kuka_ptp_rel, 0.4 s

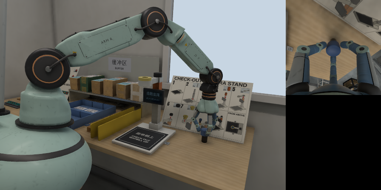R joints 36 53 70 6 50 51, 480 -376 59, 0 0 -100, -1 -100 0, 43, tips 0 -29 147, 26 15 146, -26 15 146. Torso joints 266. Base. Camera -420 -565 420, 84 49 -23, 51 -86 3

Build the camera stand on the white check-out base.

PTP_REL {A1 0.00, A2 0.05, A3 0.15, A4 0.02, A5 -0.20, A6 -0.03}
GRIP(20.9)
SET_thumb({thumb_x 0.0, thumb_y 8.6, thumb_z -2.0})
SET_index({index_x -10.3, index_y -5.3, index_z -3.0})
SET_middle({middle_x 9.9, middle_y -5.0, middle_z -3.0})
